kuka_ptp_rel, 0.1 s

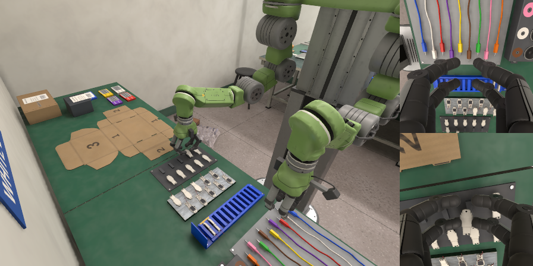R joints 12 -25 77 50 134 129 -50, 465 -281 31, 0 0 -100, -99 14 0, 13, tips 19 -14 131, 18 15 130, -18 15 131, -18 -15 131. L joints -3 -12 86 44 105 165 -72, 505 172 163, 0 0 -100, 100 0 0, 18, tips 18 17 147, 18 -17 146, -18 -17 146, -18 17 146. Torso joints 669. Base. Camera 897 277 636, -55 -60 -59, -75 66 2

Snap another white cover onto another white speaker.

R: PTP_REL {A1 -1.48, A2 0.61, A3 -0.82, A4 1.61, A5 -1.63, A6 2.40, A7 9.63}
R: GRIP(12.8)
L: GRIP(18.3)
